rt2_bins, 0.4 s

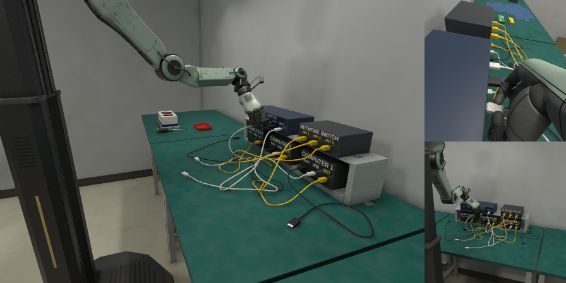R 742 21 948, 38 -5 -92, -27 -96 -6, 1, tips 18 42 127, 25 70 130, 8 54 76, -14 52 67. Base. Camera 207 -922 1211, 28 91 -30, 95 -30 -2

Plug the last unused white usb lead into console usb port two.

0 131 128 128 132 127 129 255 129 128 128 128 127 128 128 128 128 128 128 128 128 128 128
